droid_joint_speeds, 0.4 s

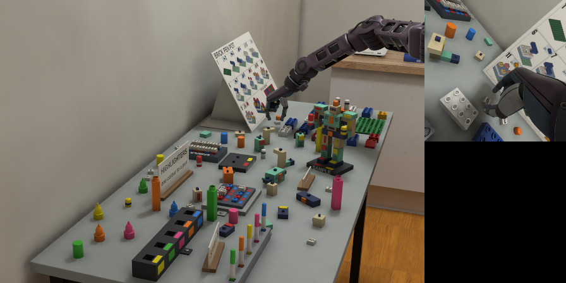R joints 83 85 -125 59 142 -21 -39, 384 -630 826, 0 1 -100, 95 -30 0, 17, tips 13 18 105, 12 60 106, 6 36 62, -8 34 55, -18 33 50. Torso joints 657. Base. Camera 940 1428 1519, -15 -93 -35, -99 16 1

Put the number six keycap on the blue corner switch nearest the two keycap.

[-0.02, -0.01, 0.00, -0.02, 0.01, 0.02, 0.00, 0.78, 0.000, 0.000, 0.000, 0.000, 0.000, 0.000, 0.000, 0.000, 0.000, 0.000, 0.000, 0.000, 0.000, 0.000, 0.000, 0.000, 0.000, 0.000, 0.000]
